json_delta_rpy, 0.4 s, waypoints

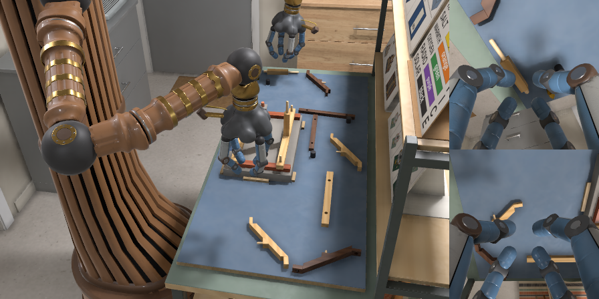R 544 -339 221, 0 0 -100, 71 71 0, 38, tips 0 -29 179, 28 0 179, 0 29 179, -28 0 179. L 526 476 115, -15 -1 -99, 37 -93 -5, 38, tips 0 29 179, 29 0 179, 0 -28 179, -28 0 178. Base. Camera 759 -1334 1052, -21 76 -61, 97 22 -5

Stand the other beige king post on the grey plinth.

{"right": {"position": {"x": 0.0, "y": 0.0, "z": 0.1}, "thumb": {"thumb_x": 0.0, "thumb_y": -0.1, "thumb_z": 0.0}, "index": {"index_x": -0.1, "index_y": 0.0, "index_z": 0.0}, "middle": {"middle_x": -0.1, "middle_y": -0.1, "middle_z": 0.0}, "ring": {"ring_x": -0.3, "ring_y": 0.1, "ring_z": 0.1}}, "left": {"position": {"x": -2.2, "y": 23.4, "z": -18.6}, "rotation": {"roll": 4.8, "pitch": 0.3, "yaw": 27.5}, "thumb": {"thumb_x": 0.0, "thumb_y": 0.3, "thumb_z": -0.1}, "index": {"index_x": 0.3, "index_y": 0.0, "index_z": 0.1}, "middle": {"middle_x": 0.0, "middle_y": -0.4, "middle_z": -0.3}, "ring": {"ring_x": -0.4, "ring_y": 0.0, "ring_z": 0.1}}}
